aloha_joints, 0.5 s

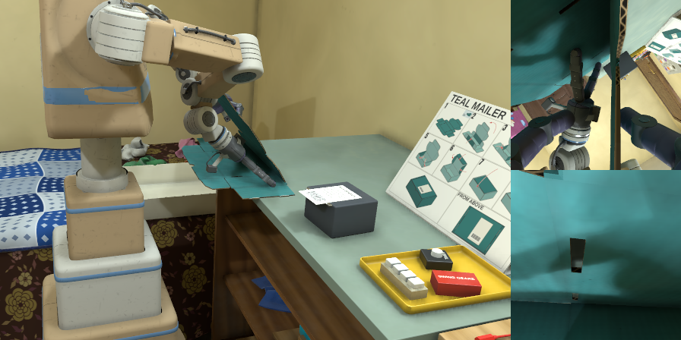R joints 82 -16 -125 94 -79 -55 118, 414 -32 820, 73 5 -68, -6 100 0, 126, tips 0 -103 126, 0 103 128. L joints 82 52 -131 91 18 43 -59, 390 161 910, 6 -95 -29, 84 -11 53, 34, tips 0 25 146, 0 -25 147. Torso joints 499. Base. Camera -111 -1331 1336, 35 87 -34, 94 -35 5
[1.438, 0.910, -2.288, 1.587, 0.317, 0.742, -1.037, 0.27, 0.000, 0.025, 0.146, 0.000, -0.025, 0.147, 1.437, -0.279, -2.185, 1.642, -1.372, -0.962, 2.065, 1.00, 0.000, -0.103, 0.126, 0.000, 0.103, 0.128, 0.499, 0.000, 0.000, 0.000]

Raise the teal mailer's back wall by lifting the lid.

[1.379, 0.878, -2.098, 1.423, 0.214, 0.889, -0.658, 0.26, 0.000, 0.024, 0.145, 0.000, -0.025, 0.147, 1.418, -0.300, -2.200, 1.602, -1.371, -0.949, 2.044, 1.00, 0.000, -0.100, 0.127, 0.000, 0.101, 0.130, 0.499, 0.000, 0.000, 0.000]
